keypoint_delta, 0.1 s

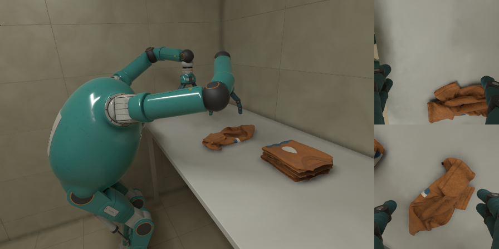R 163 302 981, 7 100 6, -96 5 27, 119, tips 0 -69 146, 12 67 147, -12 67 147. L -5 294 1218, -1 100 0, 92 1 40, 126, tips 0 75 145, 12 -74 147, -12 -74 147. Base. Camera 490, -2 34 94, 100 5 0

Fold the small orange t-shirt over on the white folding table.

R493501486504501514487499482t500500500i500500500m500500500 L503506491500500501500500501 B500500500
